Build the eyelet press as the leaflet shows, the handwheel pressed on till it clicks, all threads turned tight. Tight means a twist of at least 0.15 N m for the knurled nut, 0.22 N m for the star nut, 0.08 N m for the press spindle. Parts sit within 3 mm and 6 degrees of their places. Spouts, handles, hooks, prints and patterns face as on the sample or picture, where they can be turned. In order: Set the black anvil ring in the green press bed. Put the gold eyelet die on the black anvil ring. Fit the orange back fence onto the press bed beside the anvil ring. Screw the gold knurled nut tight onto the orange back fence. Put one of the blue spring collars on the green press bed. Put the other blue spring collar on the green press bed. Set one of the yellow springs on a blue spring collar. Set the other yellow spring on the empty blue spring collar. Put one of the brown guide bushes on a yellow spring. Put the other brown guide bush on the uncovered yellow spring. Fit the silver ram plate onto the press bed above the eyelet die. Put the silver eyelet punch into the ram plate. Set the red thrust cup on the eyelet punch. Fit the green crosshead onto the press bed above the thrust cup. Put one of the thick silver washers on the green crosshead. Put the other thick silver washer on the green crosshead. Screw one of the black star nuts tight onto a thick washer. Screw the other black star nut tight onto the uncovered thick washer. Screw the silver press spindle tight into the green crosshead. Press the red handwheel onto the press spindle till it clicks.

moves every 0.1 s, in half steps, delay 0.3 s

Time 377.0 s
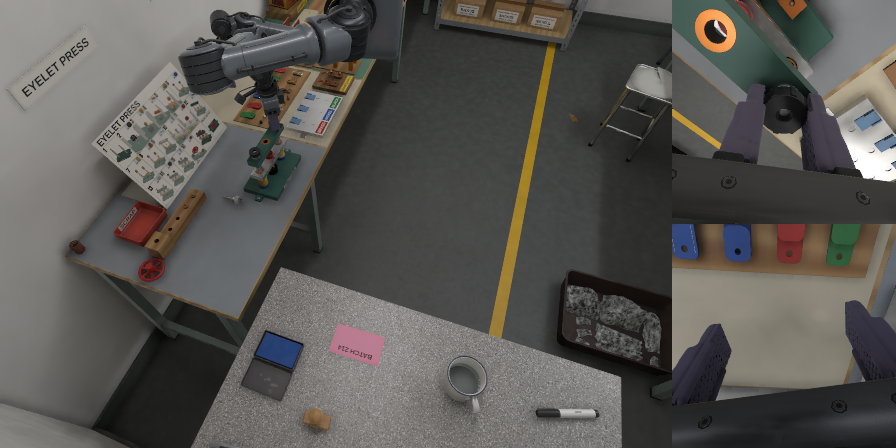C556 R391750596500600500488500401094e478719601 L437738515500600500482500598032e421638451

hold
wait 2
L497500501500518500500
L497500501500538500500
L497500501500544500500e499492504
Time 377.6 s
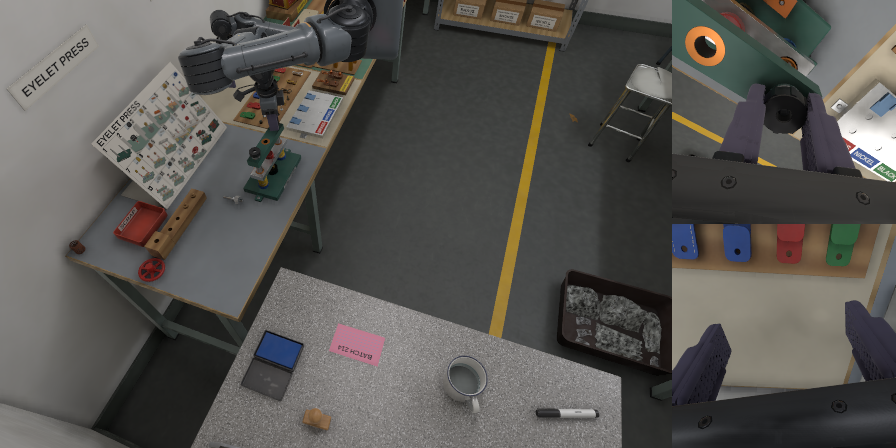C556 R391750596500600500488500401094e478719601 L437738515500600500491500600032e421638451

L497500501500544500500
L497500501500546500500
L497500501500546500500
L497500501500544500500
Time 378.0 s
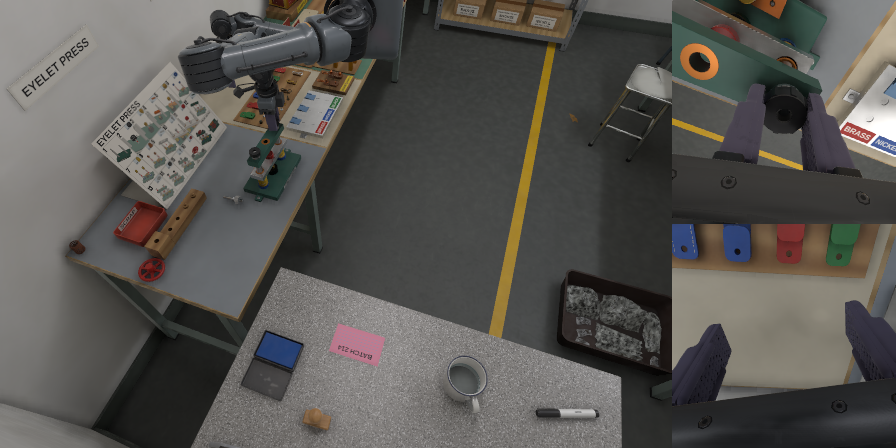C556 R391750596500600500488500401094e478719601 L437738515500600500518500598032e421637451

L497500501500546500500
L497500501500548500500e499492504
L497500501500546500500
L498500499500496500500
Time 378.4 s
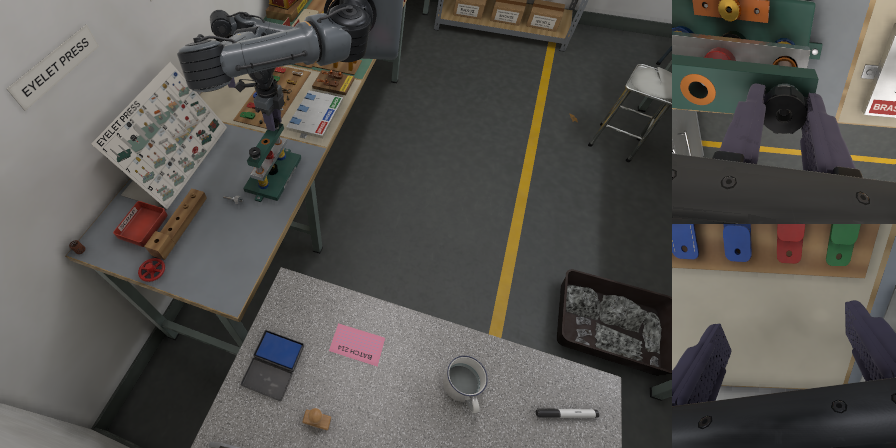C556 R391750596500600500488500401094e478719601 L437738515500600500550500587032e421636451

hold
hold
L500500500
hold
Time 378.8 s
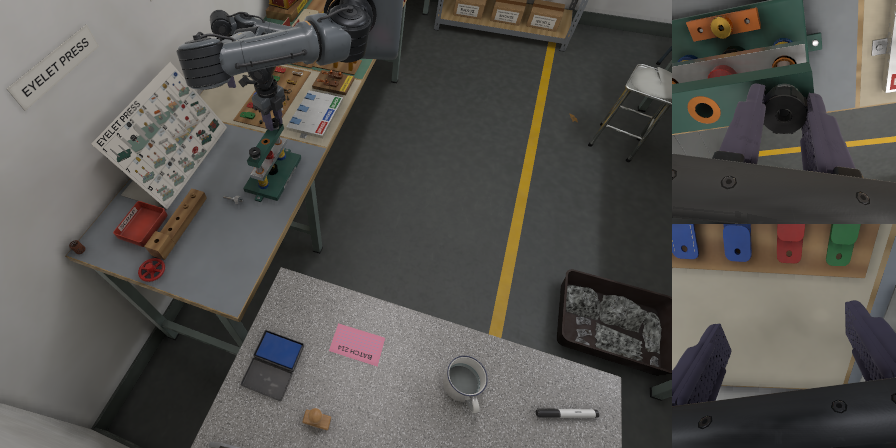C556 R391750596500600500488500401094e478719601 L437738515501600500559500580031e421636451

hold
L500500500500506500500
L500500500500514500500
L500500500500516500500
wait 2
